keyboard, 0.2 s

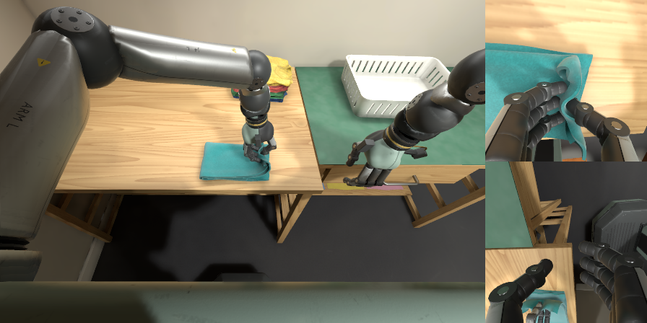R 300 480 302, -14 99 10, -1 10 -100, 35, tips 0 -27 145, 23 26 147, 0 26 147, -23 26 147. L 57 551 416, 13 99 0, 99 -13 -1, 6, tips 0 9 142, 23 -8 145, 0 -15 147, -23 -7 144. Base. Head 0 55. Camera 596, 0 82 57, 100 0 0

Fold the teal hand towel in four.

L> d1 f2 x6 thumb 0 2 1 index 0 -1 1 ring 0 -1 1
